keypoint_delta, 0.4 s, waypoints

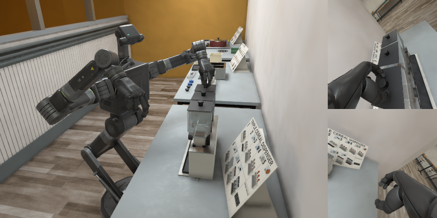R -113 377 834, 2 100 -3, 81 -4 -59, 36, tips 15 21 124, 24 73 125, 6 73 125, -10 40 66, -21 39 60. L 216 445 1362, 7 100 -4, -23 5 97, 38, tips 15 -21 124, 23 -74 125, 6 -75 125, -10 -40 60, -22 -39 55. Base. Camera 831, -2 40 92, 100 4 0

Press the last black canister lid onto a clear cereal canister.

R500500500504500497497501502t500500500i500500500m500501500r500501499l500500500 L500501500502499495499499504t500500501i500501500m500501500r500500505l501500503 B500500500
